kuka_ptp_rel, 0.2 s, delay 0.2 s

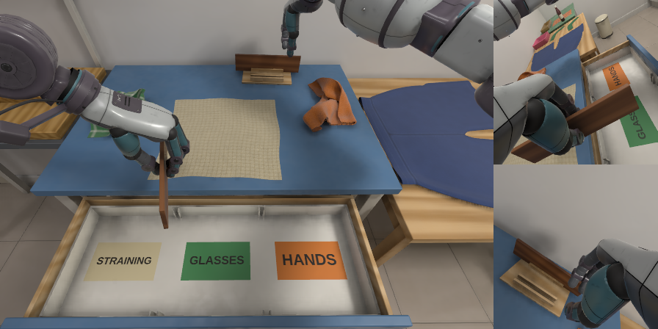R joints 116 28 -78 68 57 -68 42, 1002 -136 253, 2 0 -100, 100 0 2, 26, tips 22 35 153, 34 81 154, 9 81 154. L joints 113 70 -80 132 98 -58 -16, 528 163 236, 1 1 -100, -26 97 0, 2, tips 21 -49 153, 33 -71 154, 10 -72 154. Torso joints 379. Base. Head 0 50. Camera 231 0 598, 64 0 -77, 0 -100 0

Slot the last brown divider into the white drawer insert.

R: PTP_REL {A1 0.65, A2 -7.20, A3 0.71, A4 -12.18, A5 0.79, A6 1.98, A7 -5.04}
R: GRIP(26.2)
L: PTP_REL {A1 -2.80, A2 2.13, A3 -0.52, A4 2.52, A5 0.87, A6 0.31, A7 -5.80}
L: GRIP(0.0)
